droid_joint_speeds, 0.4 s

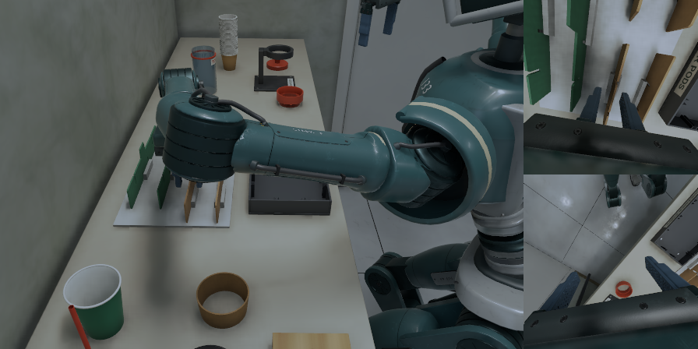R joints 146 48 -114 109 -51 97 -124, 360 -210 252, 0 0 -100, 0 100 0, 110. L joints 120 55 -125 99 -75 78 -12, 468 311 48, 0 0 -100, -76 -65 0, 32. Torso joints 262. Base. Camera -107 754 573, 53 -62 -58, -76 -66 1

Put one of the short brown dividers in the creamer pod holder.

[0.00, 0.00, 0.00, 0.01, 0.00, -0.01, 0.00, 0.00, -0.17, 0.05, 0.15, 0.01, -0.11, 0.03, 0.03, 0.71, 0.003, 0.000, 0.000, 0.000]
